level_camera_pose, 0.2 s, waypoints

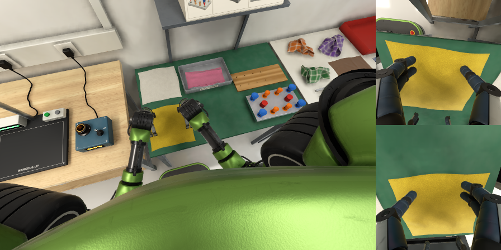R -6 778 345, 0 100 -1, 26 -1 -97, 87, tips 0 -52 146, 12 51 146, -12 51 147. L -197 779 297, 0 100 -1, -26 1 97, 87, tips 0 53 146, 12 -51 147, -12 -51 147. Base. Head -15 69. Camera 1630, 0 93 36, 100 0 0
R498695336500600499526499403087t500500500i500500500m500500500 L451695324500600499474501597087t500500500i500500500m500500500 B500500500 E500500

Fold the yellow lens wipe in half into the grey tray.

R498697336500600499526499403087 L450697324500600499474501597087
